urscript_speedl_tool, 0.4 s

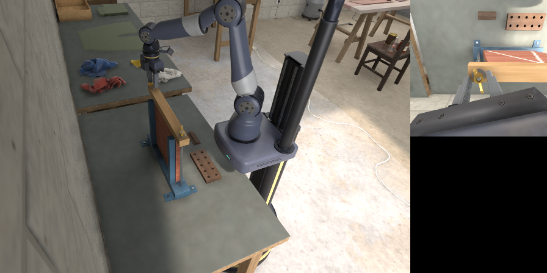R -187 665 1088, 0 100 0, 68 0 -74, 33. Base. Camera 1789, 5 67 75, 100 -7 0

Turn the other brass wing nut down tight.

speedl(in_tool([-0.001, 0.001, -0.005, 0.00, 0.00, 0.00]), a=5)
rq_move(121)
set_base([0.000, 0.000, 0.000])
